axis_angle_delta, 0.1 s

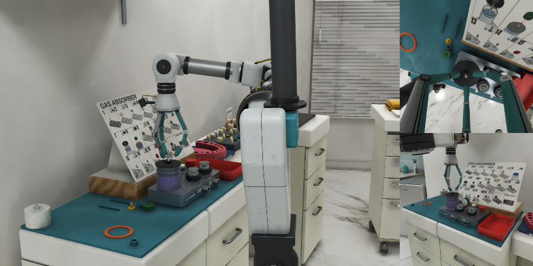R 391 -534 177, 0 0 -100, -41 -91 0, 38, tips 0 -25 200, 22 13 200, -22 13 200. Base. Camera -52 1100 665, 19 -95 -24, -98 -20 -1

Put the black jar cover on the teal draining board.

position: 0.0 0.0 -0.3; gripper: 3.8; thumb: 0.0 0.0 -0.1; index: 0.0 0.0 0.0; middle: 0.1 -0.1 0.0
